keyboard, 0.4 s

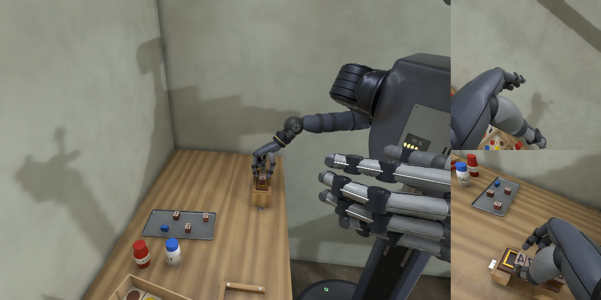R 136 614 841, -6 93 -37, -99 -1 15, 19, tips 16 22 125, 15 67 126, 7 45 63, -10 43 56, -22 42 51. L 144 148 226, -59 14 79, 80 21 56, 96, tips 15 12 123, 21 -106 124, 4 -106 125, -13 -107 122, -28 -104 102. Base. Camera 737, 0 51 86, 100 1 0

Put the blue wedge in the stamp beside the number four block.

R> a56 r11 s27 k1 j1 z9 thumb -1 0 0 index 0 4 0 middle 0 -1 9 ring -1 -1 6 little 1 -2 6
